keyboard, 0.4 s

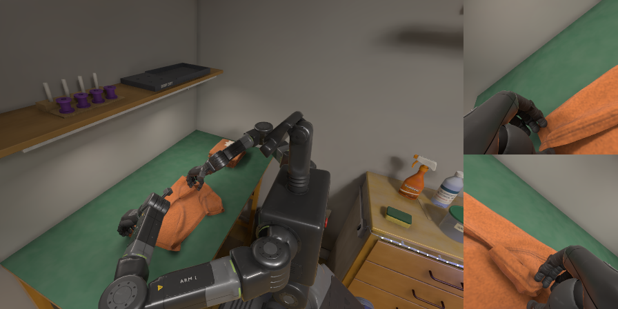R -118 747 890, -5 100 2, -88 -5 46, 27, tips 15 27 125, 21 70 125, 4 68 125, -12 67 122, -28 69 109. L -302 746 607, -4 100 2, 94 5 -33, 30, tips 15 -24 124, 21 -69 125, 4 -69 126, -13 -70 122, -28 -71 109. Base. Camera 776, 4 52 85, 100 -8 0

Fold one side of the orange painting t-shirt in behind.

R> d12 r18 s5 z3 L> d11 r23 s4
